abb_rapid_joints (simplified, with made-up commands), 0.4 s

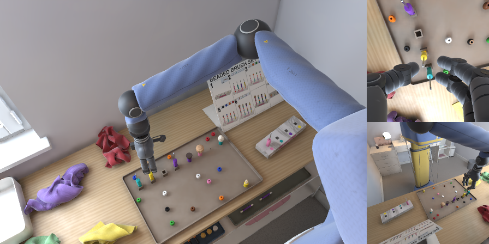R joints 88 22 -108 94 -72 -2 11, 754 -32 179, -1 1 -100, -88 47 1, 28, tips 0 -26 177, 15 25 178, -15 24 178. Torso joints 876. Base. Camera 133 215 1258, 50 -36 -79, -64 -77 -6
MoveAbsJ [88.4,21.6,-107.8,94.3,-71.8,-2.3,10.6], v10, fine, tool0;
g_MoveTo 28.0;
Set_thumb [0.0,-26.1,176.7];
Set_index [15.2,24.7,178.0];
Set_middle [-15.2,24.2,178.4];
Set_torso [876.0];
Set_base [0.0,0.0,0.0];

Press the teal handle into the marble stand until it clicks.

MoveAbsJ [87.0,15.1,-107.1,87.1,-71.9,-1.9,10.7], v200, fine, tool0;
g_MoveTo 28.3;
Set_thumb [0.0,-26.4,176.7];
Set_index [15.2,24.8,178.0];
Set_middle [-15.2,24.3,178.3];
Set_base [0.0,-0.1,0.0];
